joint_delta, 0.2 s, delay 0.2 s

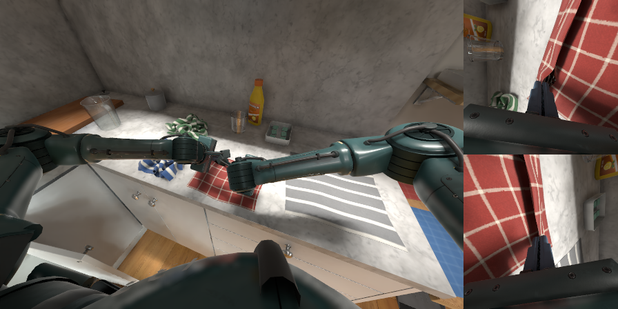R joints 90 6 -109 104 43 -90 27, 477 15 944, 69 -13 -71, 70 -13 70, 2. L joints 79 52 -96 119 33 -62 -17, 522 171 957, 70 -11 -71, -70 13 -70, 2. Torso joints 425. Base. Head 12 42. Camera 111 17 1359, 73 15 -67, 21 -98 0

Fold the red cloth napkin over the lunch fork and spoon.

R500500499505496496506519 L500502500506497497502518 B500500500 E501500
